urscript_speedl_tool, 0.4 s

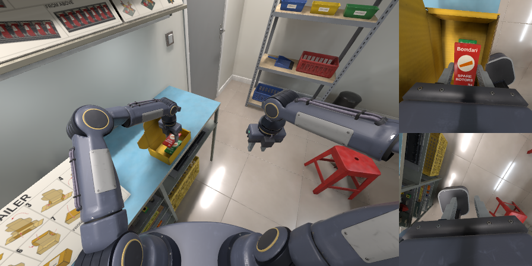R 219 485 349, 0 100 9, 100 0 0, 40. L -151 658 541, -4 100 3, 87 6 -49, 51. Base. Head 0 49. Camera 747, 0 75 66, 100 0 0

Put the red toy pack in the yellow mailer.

speedl(in_tool([0.000, 0.000, 0.000, 0.00, 0.00, 0.00]), a=5) # right
rq_move(163) # right
speedl(in_tool([-0.001, 0.000, 0.032, 0.00, 0.00, 0.00]), a=5) # left
rq_move(146) # left
set_base([0.000, 0.000, 0.000])
set_head([0.00, 0.00])
